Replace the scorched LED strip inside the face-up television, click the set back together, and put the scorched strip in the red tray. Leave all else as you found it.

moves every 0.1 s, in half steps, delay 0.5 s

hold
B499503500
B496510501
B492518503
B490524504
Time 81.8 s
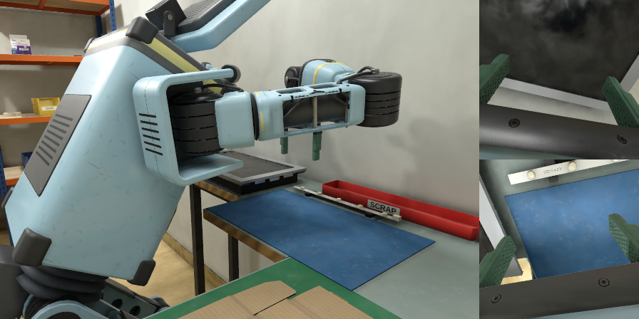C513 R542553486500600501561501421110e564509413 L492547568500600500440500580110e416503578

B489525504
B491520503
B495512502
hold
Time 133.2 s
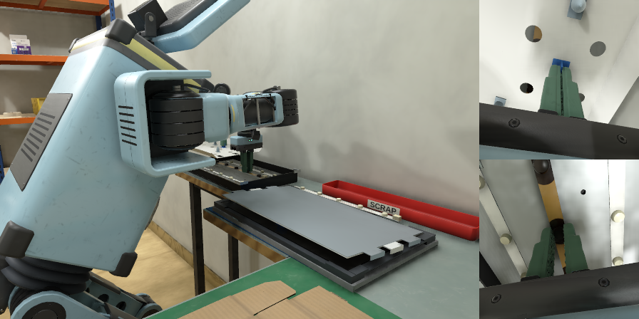C513 R505578542500600500418500443013e526517468 L483563589500600500583500556000e406511585

R577500427500500497500
R577500427501500496500e547488420
R578500428501500496500
R577500427501500496500
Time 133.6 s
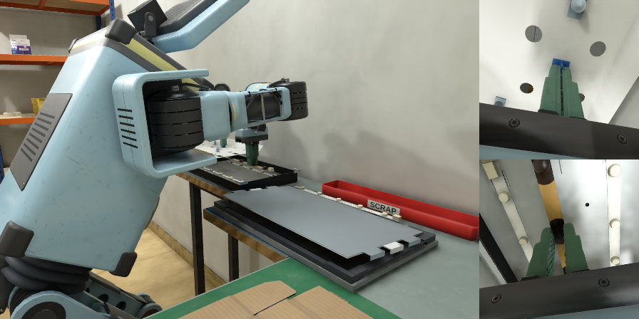C513 R512570536502600501418502443013e533512461 L483563590500600500583500556000e406511585

R578498428503500497500
R578500428503500497500
R577500427501500496500
R577500427501500496500 L500500500
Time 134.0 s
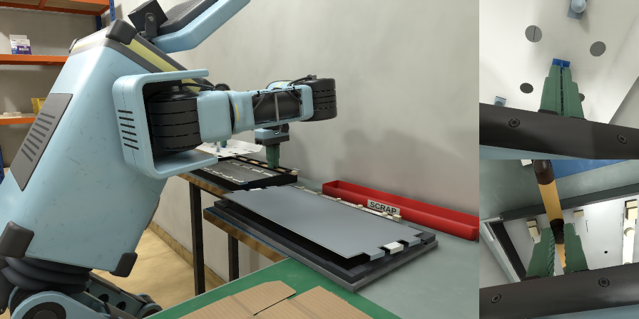C513 R529569520504600503418505443013e545510443 L483563590500600500583500556000e406512585

R575500428501500496500
R578502428501500496500e506502426
R578500428503500497500e502498431 Le500496500
R578498428503500497500
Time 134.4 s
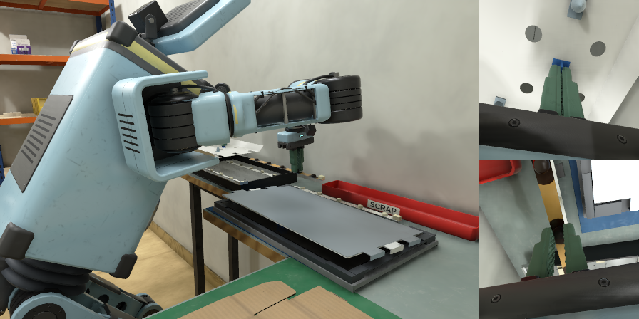C513 R546569505507600505418508443013e552510425 L483563589500600500583500556000e406512585

R578498428503500494500
R577502427501500496500
R577500430501500496500
R577500430501500496500
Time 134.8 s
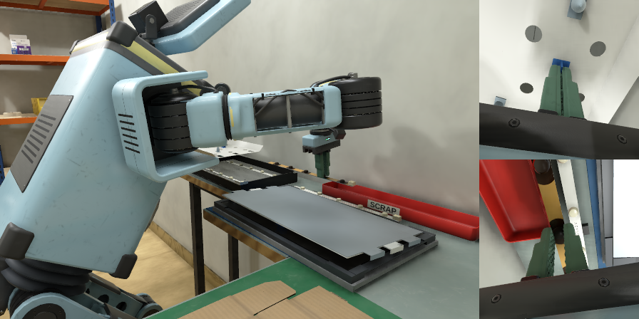C513 R563569489510599507419512443013e555511408 L483563590500600500583500556000e406512585

R577500427503500497500e492504458
R577500427503500497500e492500463
R573502431503500494500e493500470
R564506440
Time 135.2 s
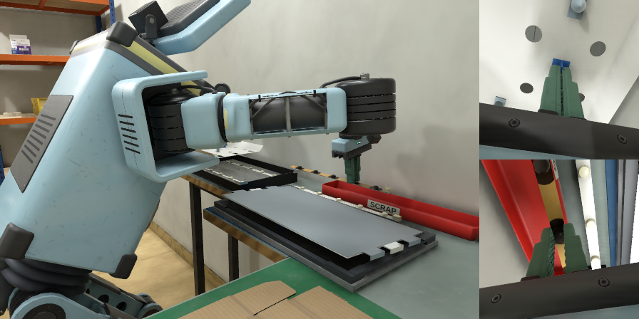C513 R581569473513599509419515443013e554512393 L483563589500600500583500556000e406511585

R546514455
R526522472501500499500
R511514486
hold
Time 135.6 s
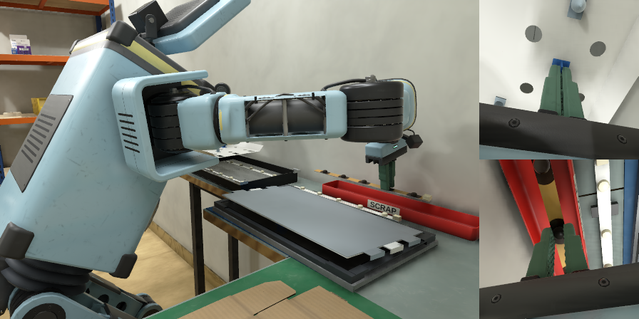C513 R598569458515598511419518444013e552513384 L483563589500600500583500556000e406511585

R500500500
hold
R501502501
R504514504
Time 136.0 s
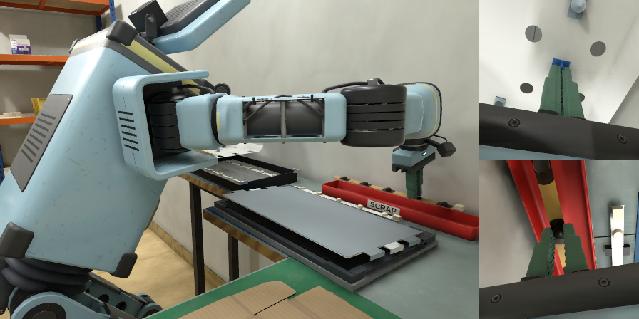C513 R608572448517598512420521444013e551515380 L483563590500600500583500556000e406511585

R507528507
R507536504
R501536501
R500530500
R500520500500500500510
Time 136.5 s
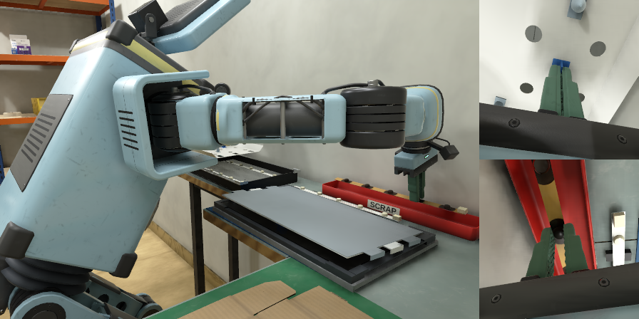C513 R609573447517598512420521444013e551515380 L483563589500600500583500556000e406511585

R500510500500500500507
hold
hold
hold
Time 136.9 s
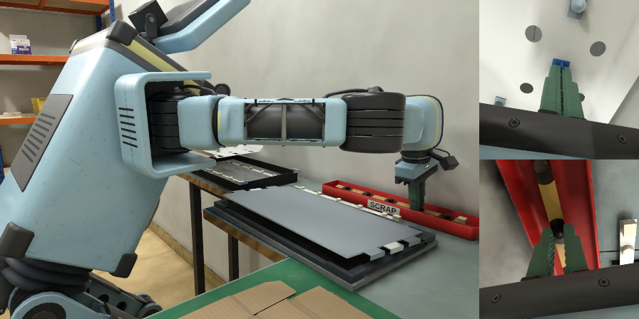C513 R610580448517598512420521444013e552518382 L484563590500600500583500556000e406511585

R500500500
hold
hold
R497480497
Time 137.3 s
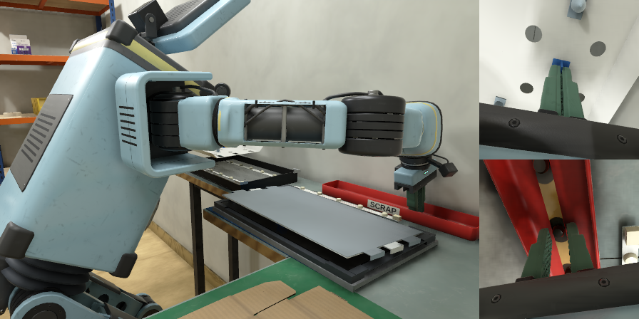C513 R610582448517598512420521444020e552519382 L483563590500600500583500556000e406511585

R490462493499500501506
R470458484496500507500
R449466474491500514500
R438478469489500517500
R437492470487500518500
R451500476489500517500
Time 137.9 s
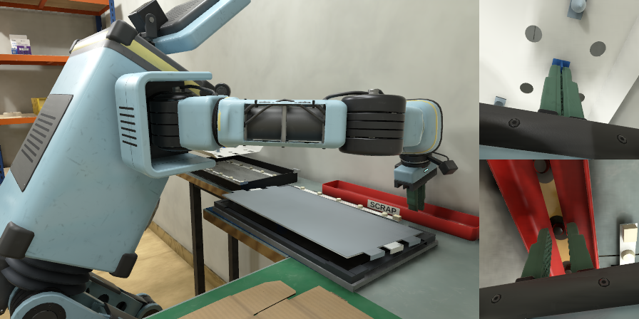C513 R610580447517598512420521444020e552518381 L484563590500600500583500556000e406511585

R465500484493500513500e496492490
R480500491496500507500
hold
hold
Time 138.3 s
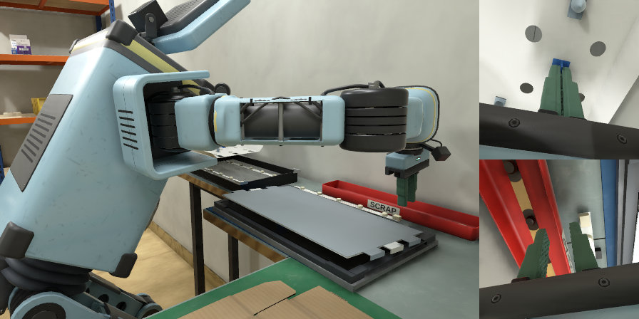C513 R599574442507600505419509443026e550516376 L483563589500600500583500556000e406511585

hold
R503518503
R506536506499498499500
R506542506
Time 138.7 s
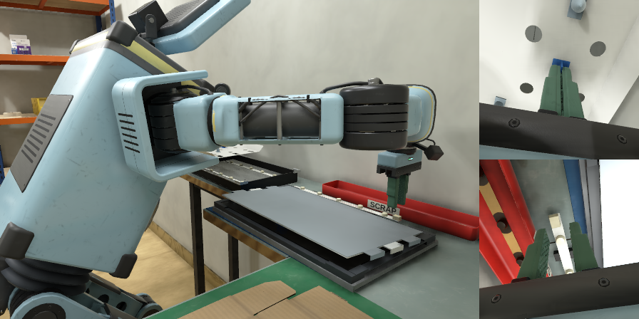C513 R592573439500600500418500443026e549515374 L483563589500600500583500556000e406511585

R504536504
R501520501
R499506501
hold
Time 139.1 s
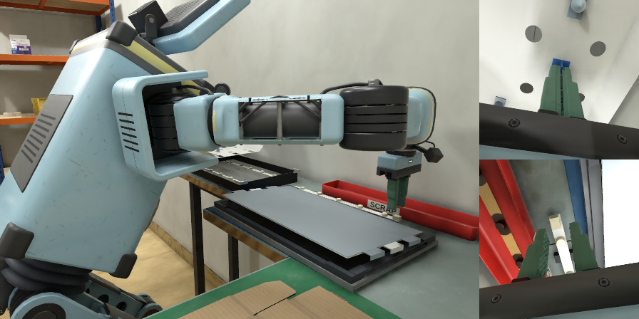C513 R593576439500600500418500442026e549515374 L483563589500600500583500556000e406511585

R500500500500500500482
hold
hold
hold
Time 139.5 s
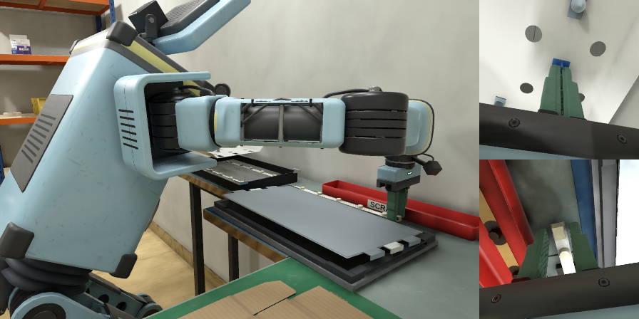C513 R593582440500600500419500442026e550517376 L483563589500600500583500556000e406511585

R500498500
R500484500
R500470500
R500466500
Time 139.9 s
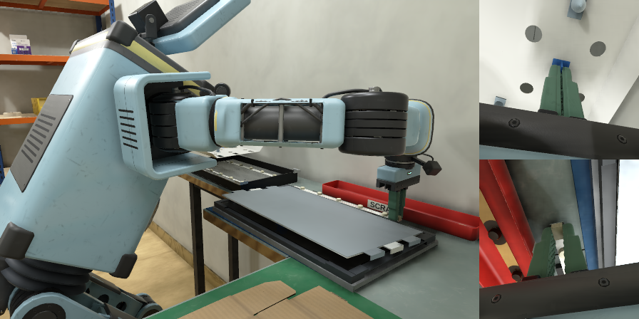C513 R593582440500600500419500442011e550517376 L483563590500600500583500556000e406511585

R500468500
R500480500
hold
hold
hold
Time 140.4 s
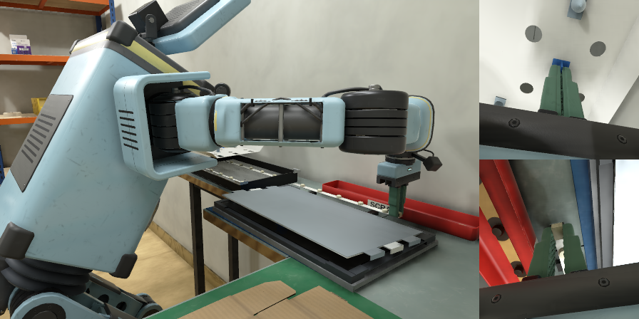C513 R593579440501600500419500442011e550517376 L483563590500600500583500556000e406511585

R491482514
R479466530
R457470551
R440488568e510488530
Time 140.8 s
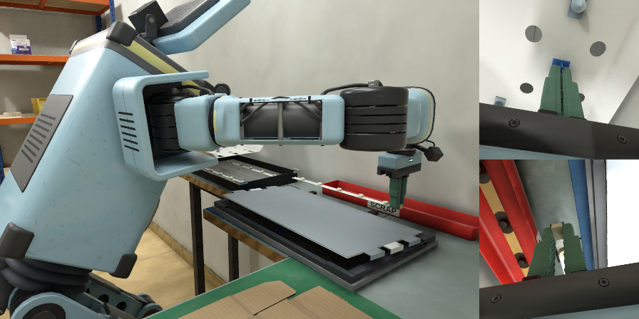C513 R593575440500600500419500442011e550515376 L483563590500600500583500556000e406511585

R433498577e511488540
R430500580e512494547
R429500579501502501500e512498552
R429502579e511496557
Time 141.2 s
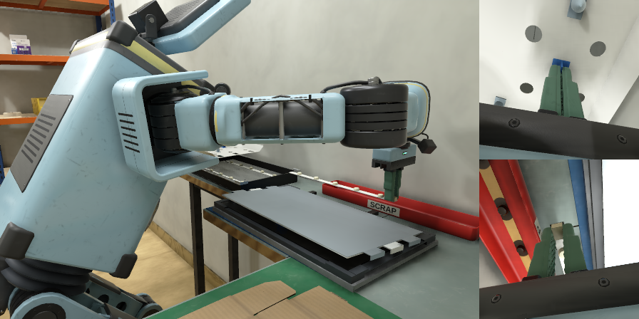C513 R590570444501600500419500442011e550514377 L483563589500600500583500556000e406511585

R430500580e510494564
R430500580e507492567
R429500579
R430500580
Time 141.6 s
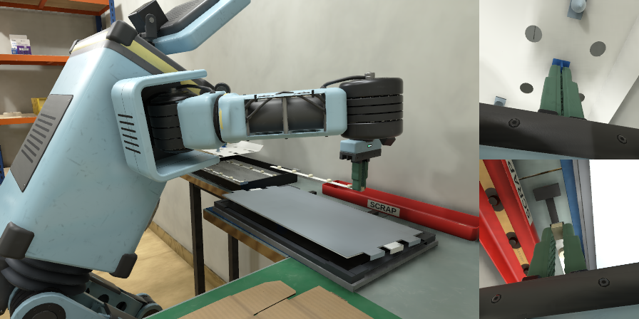C513 R575570461501600499419500442011e553512385 L483563590500600500583500556000e406511585

R429502579500500500500
R430500580
R430500580
R430500580e483496585
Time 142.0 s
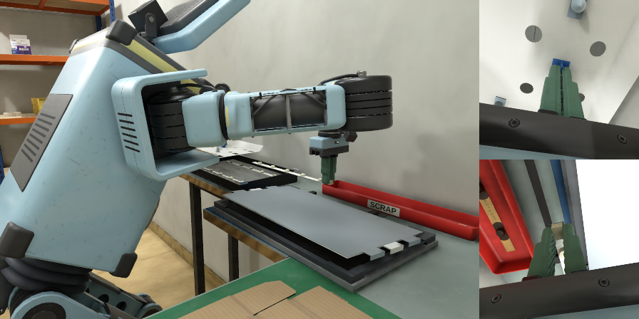C513 R559569478500600500418500443011e554511399 L483563590500600500583500556000e406511585

R429500579e477494585
R432500579501502499500e471496585
R434498576e467496580
R442500566
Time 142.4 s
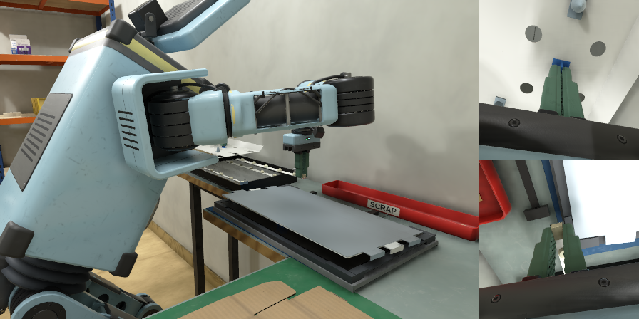C513 R543570495500600499418500443011e554511416 L483563590500600500583500556000e406511585

R454500551
R467502535
R484500518
hold
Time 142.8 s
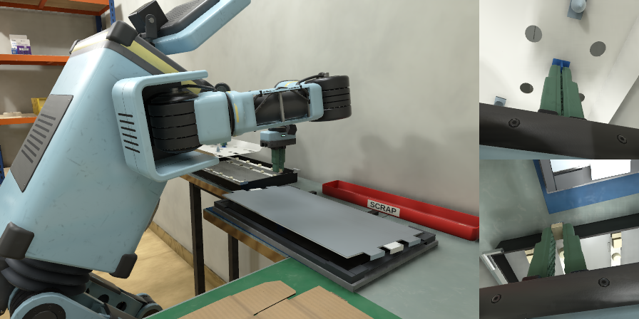C513 R528570512501600499417500444011e548510436 L484563589500600500583500556000e406511585

hold
R500500500
hold
R500510500
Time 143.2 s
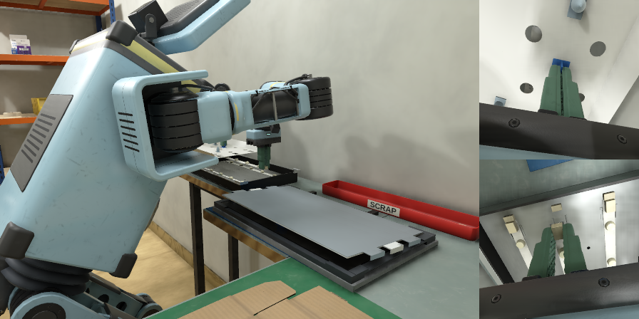C513 R518570522500600499418500443011e542510448 L483563590500600500583500556000e406511585

R501530499
R501540499
R500540500
R500534500
R500528500
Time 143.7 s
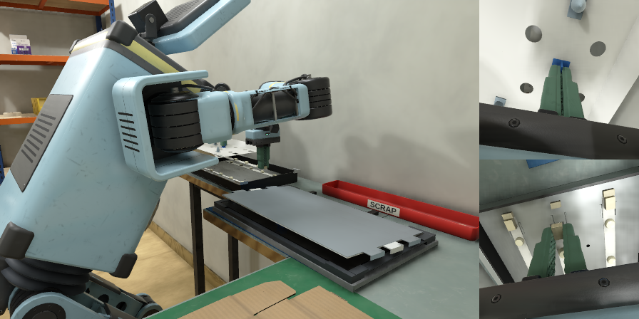C513 R518570522500600500418500443011e542510449 L483563589500600500583500556000e406511585

R501518499
R501506496
R504502493
hold
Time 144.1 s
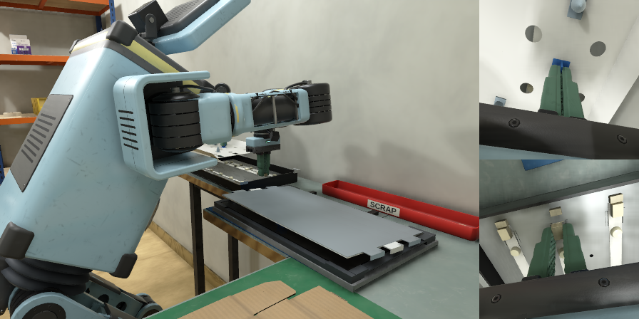C513 R519577522500600500417500444011e542514449 L484563590500600500583500556000e406511585

hold
R501502499500498500511
hold
hold
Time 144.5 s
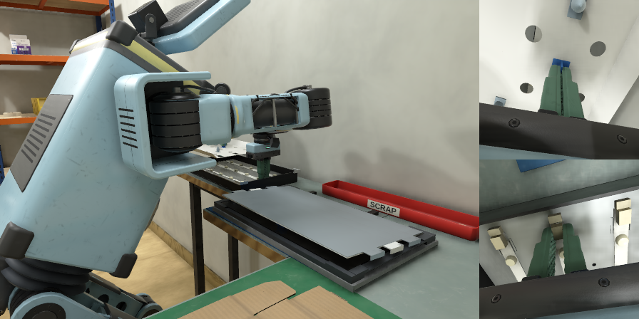C513 R519581522500600500417500444011e542516449 L483563590500600500583500556000e406511585

hold
R499496501
R497478506
R491462514503502503478
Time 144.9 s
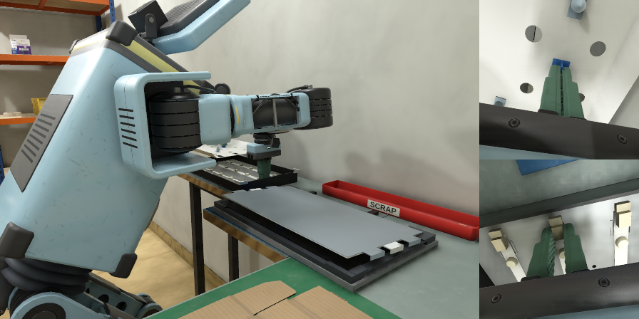C513 R519581522500600500418500443019e542517448 L483563590500600500583500556000e406511585

R473468541511502509500
R456484566520500514500
R444496580525500517500
R444500583528500517500
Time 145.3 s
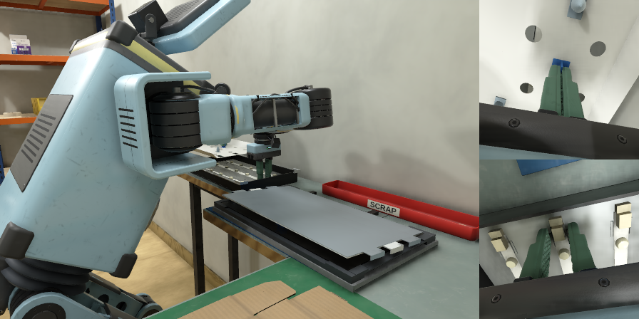C513 R519581522500600500418500443022e542517448 L483563589500600500583500556000e406511585

R450504575524500516500
R459508561521500513500e481518524
R474522537514500509500
R490534515507500504500
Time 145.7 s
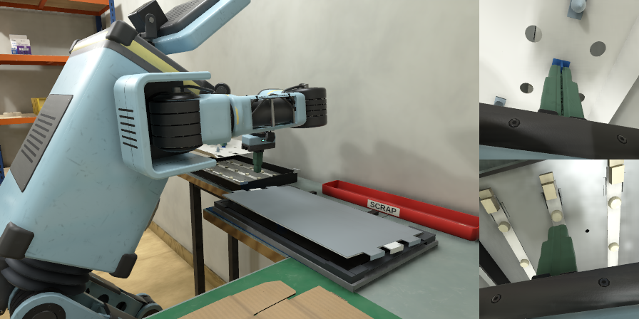C513 R512575532492599510418500443000e540516452 L483563589500600500583500556000e406511585

R499534504
R500526500
R500520500
hold
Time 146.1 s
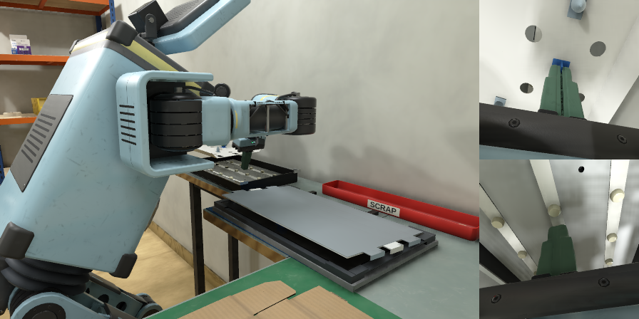C513 R502576547482595526417500443000e535521458 L483563590500600500583500556000e406511585

hold
R509498489494500497500
R517476477490500493500
R526448463485500490500 L503500497
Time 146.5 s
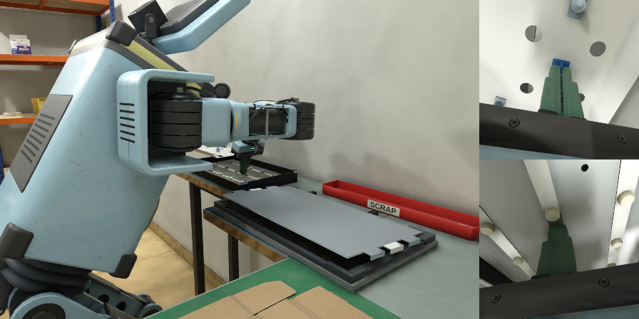C513 R501581548481594529418500443000e535524458 L483563589500600500583500556000e406511585

R530432448483500489514 L506498489
R539446431485500490500 L517500472
R546466418487500493500 L531500455501500501500
R549480410492500494500 L539502445
R549486407492500494500 L539502442501500501500
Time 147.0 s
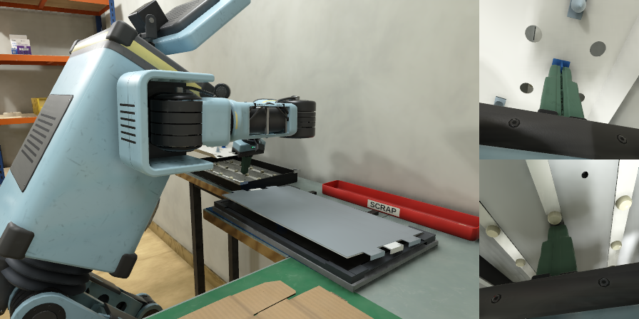C513 R503579546483595525417500444000e535522458 L483563590500600500583500556000e406511585

R547488408490500496500 L537502444501500501500e541492488
R546488410490500496500 L537500444503500500500e547488485
R547488408490500496500 L540500444
R547488408492500494500 L539502442501500501500
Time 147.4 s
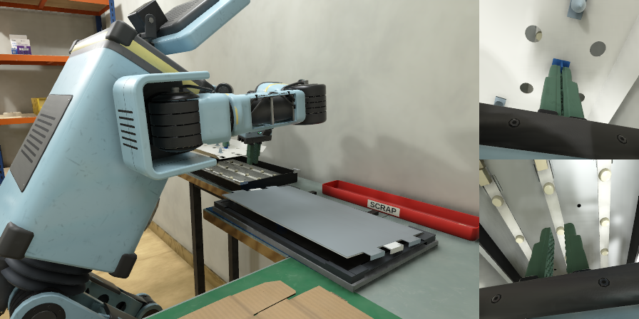C513 R511568531490598515418500443014e541513450 L487563584500600500583500556000e410511585

R547488408492500494500e517486421 L539502442
R547488408490500496500e513484419 L537502444501500501500
R544488408492500497500 L534506449
R542490408494500497500 L530512456
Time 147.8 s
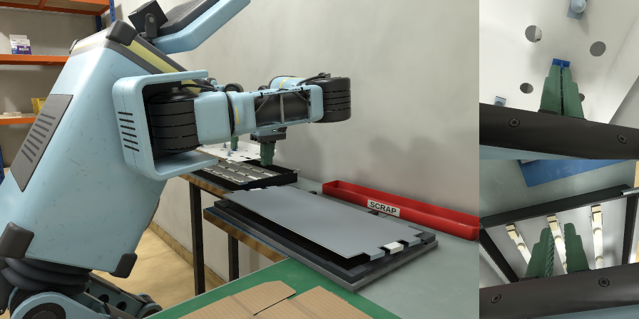C513 R522565511494599509417500444014e549510433 L496563572499600502583500556000e420510582

R537496410 L517530475
R530498414 L506540492e510512496
R523500429 L500540500
R516500448 L499530501
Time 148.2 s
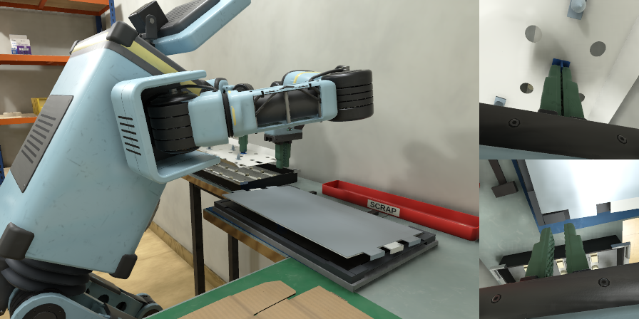C513 R532562491498600503418500443014e554507415 L504564559498600503583500556000e430510578

R509500472 L501522499
L504516496499500499500
L503518497496500496500
L499524501494500497500
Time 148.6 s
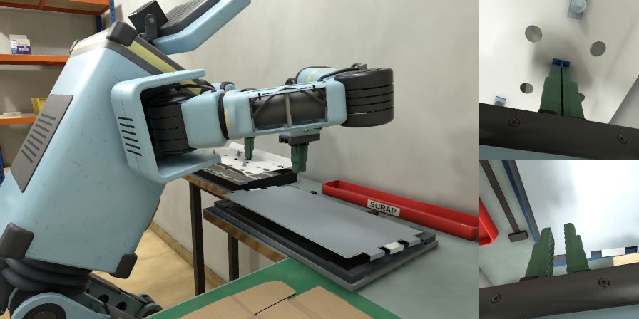C513 R541561472500600501418500443014e554508395 L508570553498600503583500556000e436513575

L497524503496500499500
L499522501
L500514500
hold
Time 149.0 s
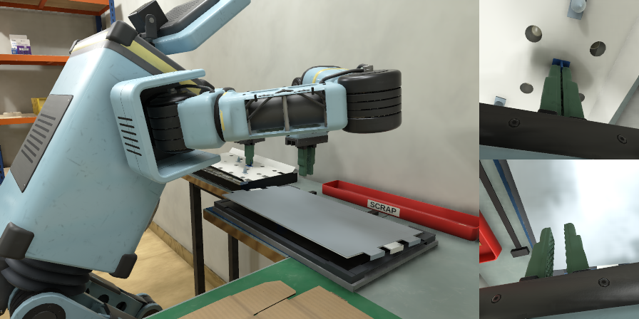C513 R543561465500600500418500443014e553509387 L509575552498600502583500556000e436515575

L500502500
hold
L500502500500500500512
hold
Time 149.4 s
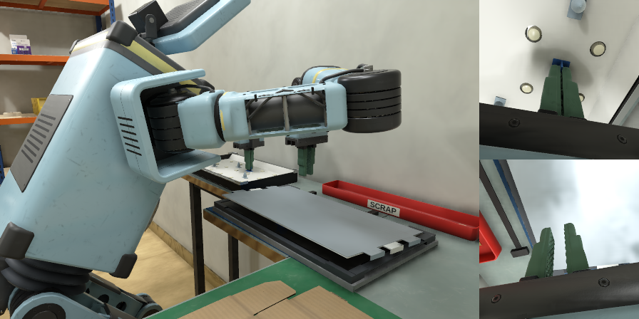C513 R543561465500600500418500443014e553509388 L508580553500600499583500556000e435518576

hold
hold
L500496500
L500482500
L497466503500500500488
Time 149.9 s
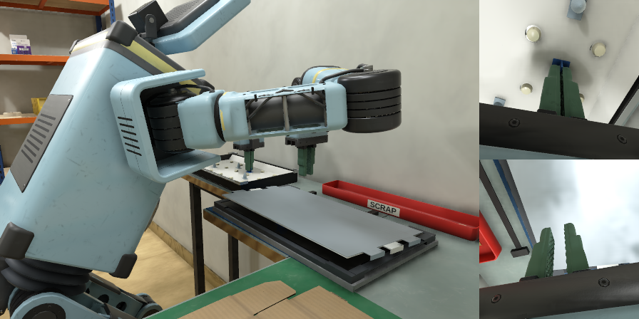C513 R543561465500600500418500443014e553509388 L508580553500600500583500556008e435519576

L484466524
L470476546e463484520
Re500494500 L461488555e455490522
L466494551e455494520
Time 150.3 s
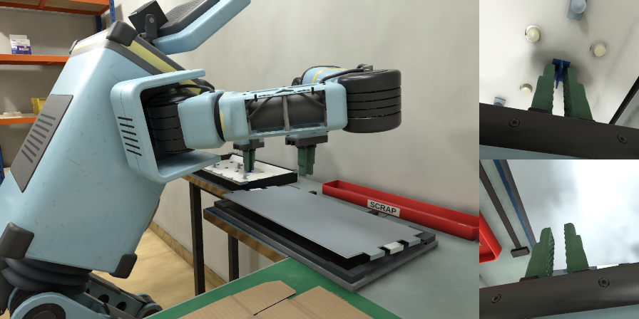C513 R543561465500600500418500443014e553509388 L508580553500600500583500556012e435519576

L473498541
L480500528
L491498514
L499500504
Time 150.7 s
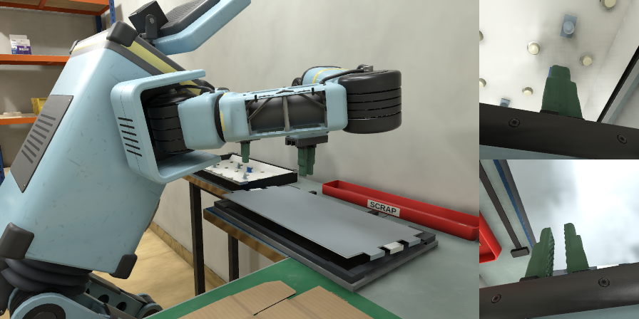C513 R543561465500600500418500443014e553509388 L504574559500600500583500556000e430516578

L500500500
hold
L500502500
L500512500
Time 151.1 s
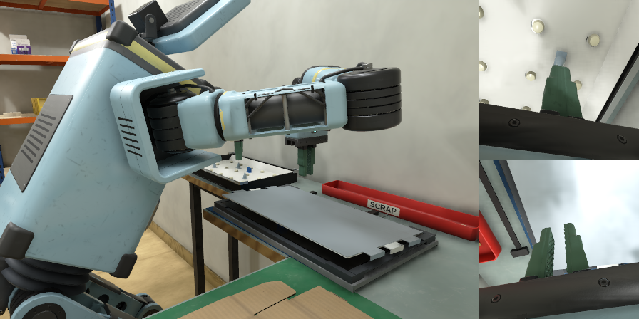C513 R543561465500600500418500443014e553508388 L499573567500600500583500556000e423515581

L500522500
L499526501
L501522501
L500518500
L499516501
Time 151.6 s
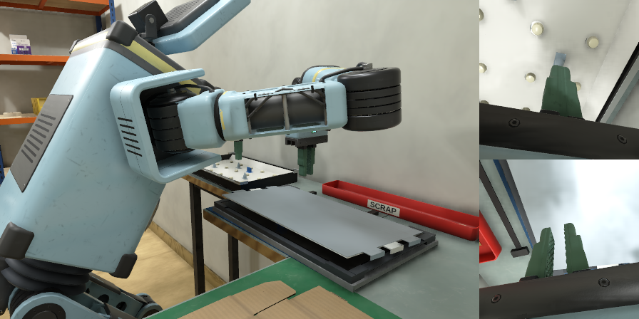C513 R543561465500600500418500443014e553508388 L499573567500600500583500556000e422515581

L494498503
L483482503
R500500500 L453478510
L424486517e428488521
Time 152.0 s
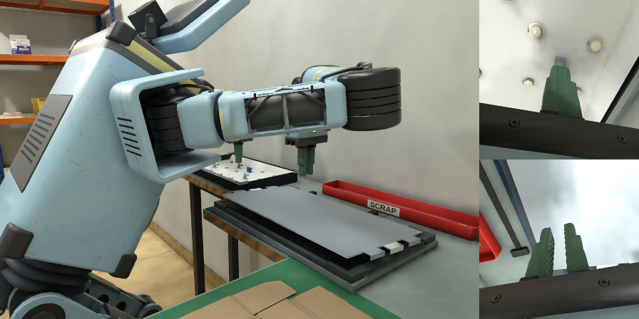C513 R543560465500600500418500443014e553508388 L499576567500600500583500556000e422517581

L414496518
L419498515
L438500511
L458500508
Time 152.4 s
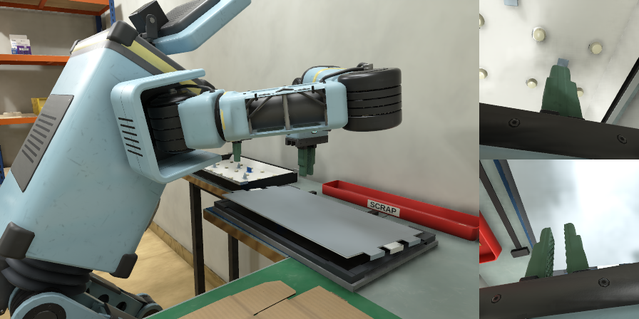C513 R543561465500600500418500443014e553508388 L496574568500600500583500556000e421516582

L479500504
hold
hold
L500512500
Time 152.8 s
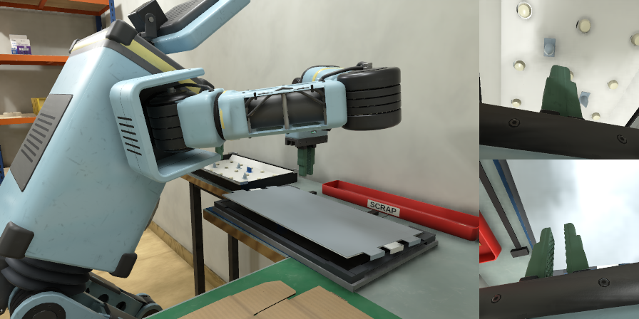C513 R543561465500600500418500443014e553508388 L478573571500600500583500556000e404515586

L500522500
L500526500
L500524500
L500520500
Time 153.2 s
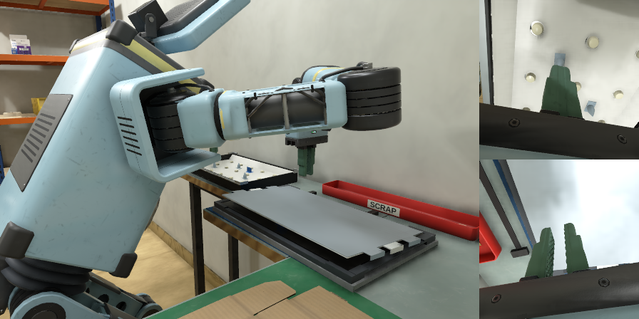C513 R543561465500600500418500443014e553508388 L474573572500600500583500556000e398515586

L500516500
L504498493
L511482480
L531478452e538484496
